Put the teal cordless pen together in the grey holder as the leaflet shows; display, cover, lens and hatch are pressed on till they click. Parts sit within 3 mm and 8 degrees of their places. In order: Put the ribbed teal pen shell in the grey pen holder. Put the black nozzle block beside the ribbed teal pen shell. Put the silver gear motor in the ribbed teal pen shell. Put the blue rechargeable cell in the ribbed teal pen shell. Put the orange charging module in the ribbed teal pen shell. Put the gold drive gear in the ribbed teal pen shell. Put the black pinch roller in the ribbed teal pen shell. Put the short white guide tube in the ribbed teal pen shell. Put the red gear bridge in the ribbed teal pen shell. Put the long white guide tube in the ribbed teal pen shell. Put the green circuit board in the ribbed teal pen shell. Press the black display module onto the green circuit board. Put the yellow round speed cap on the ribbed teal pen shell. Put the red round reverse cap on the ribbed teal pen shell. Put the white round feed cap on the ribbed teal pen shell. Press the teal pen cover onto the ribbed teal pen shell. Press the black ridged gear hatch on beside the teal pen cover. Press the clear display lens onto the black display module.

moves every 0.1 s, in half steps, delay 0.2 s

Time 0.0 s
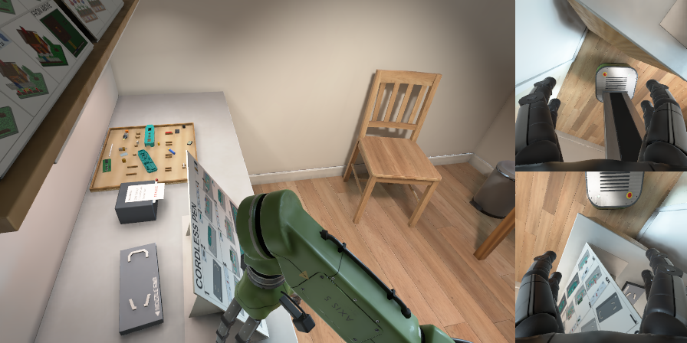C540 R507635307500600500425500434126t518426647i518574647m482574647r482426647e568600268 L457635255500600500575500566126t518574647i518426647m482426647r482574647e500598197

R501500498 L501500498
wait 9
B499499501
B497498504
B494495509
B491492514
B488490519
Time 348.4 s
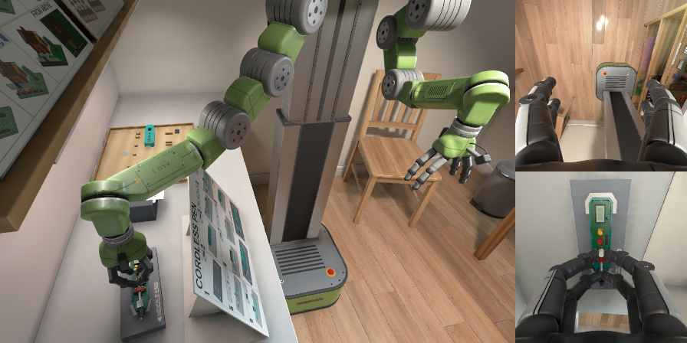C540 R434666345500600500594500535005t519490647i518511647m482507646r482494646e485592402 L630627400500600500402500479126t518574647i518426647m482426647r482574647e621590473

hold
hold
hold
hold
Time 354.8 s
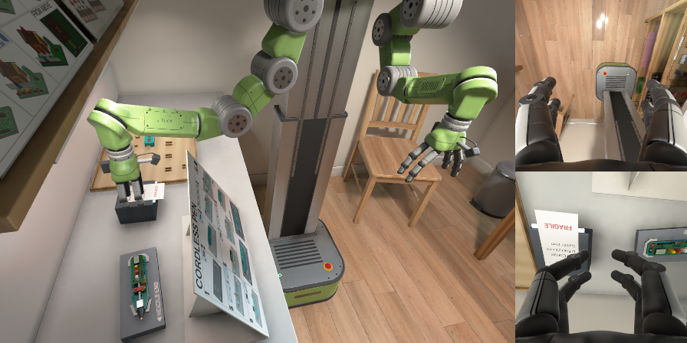C540 R419653400500600500531500405031t519476647i518523646m482523647r482476646e486603437 L628627410500600500402500479126t518574647i518426647m482426647r482574647e619590484

B438500501
B436499501
B434499501
B434500501
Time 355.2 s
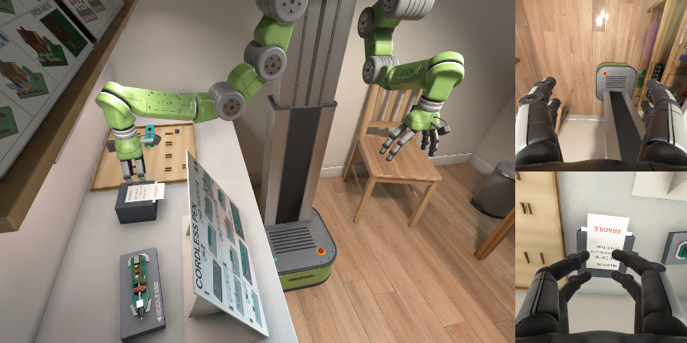C540 R413652424500600500531500405031t519476647i518523646m482523647r482476646e480603460 L622627435500600500402500478126t518574647i518426647m482426647r482574647e613590507

B436500501
B439499501
B444499501
B449500500
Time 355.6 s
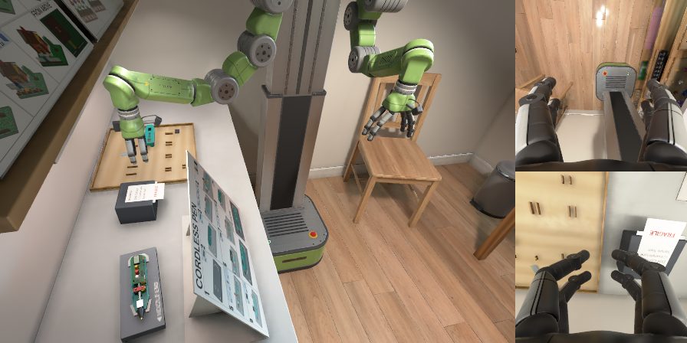C540 R407652451500600500531500405031t519476647i518523646m482523647r482476646e474603487 L616627462500600500402500478126t518574647i518426647m482426647r482574647e607590534

B457500500
B465500500
B474500501
B484500501
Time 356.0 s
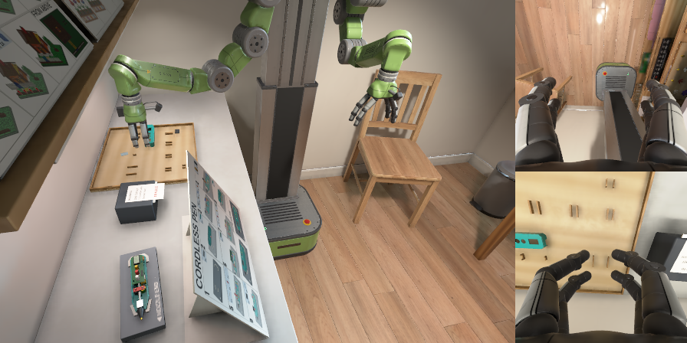C540 R403652470500600499531499405031t519476647i518523646m482523647r482476646e469603508 L611627482500600500402500478126t518574647i518426647m482426647r482574647e602590556

B493500500
hold
hold
hold
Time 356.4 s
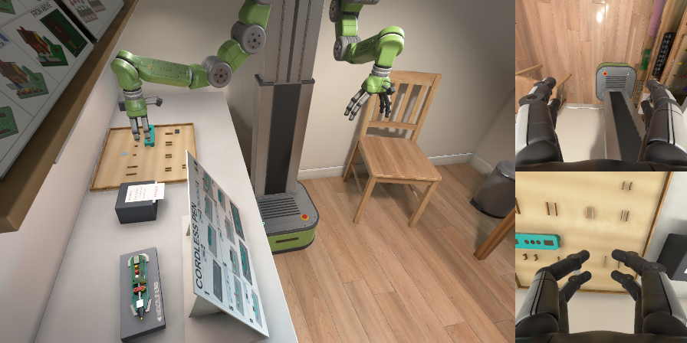C540 R401652480500600499531499405031t519476647i518523646m482523647r482476646e468603516 L609627492500600500402500478126t518574647i518426647m482426647r482574647e600590563

hold
hold
R496498531500522500500
R490498554500544500500
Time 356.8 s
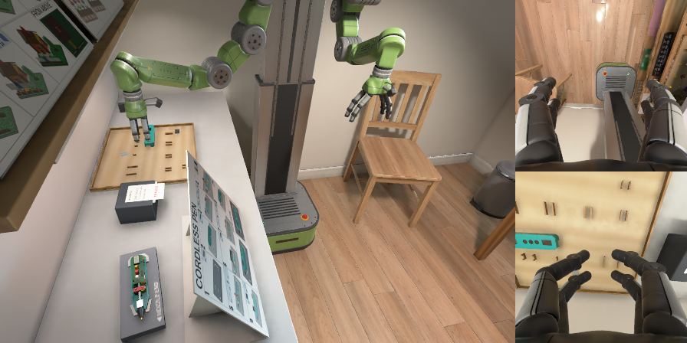C540 R401652479500600500531500405031t519476647i518523646m482523647r482476646e468603516 L610627491500600500402500478126t518574647i518426647m482426647r482574647e600590563

R486498566500556500500
R486498570500560500500
R485498575500562500500
R484498576500560500500
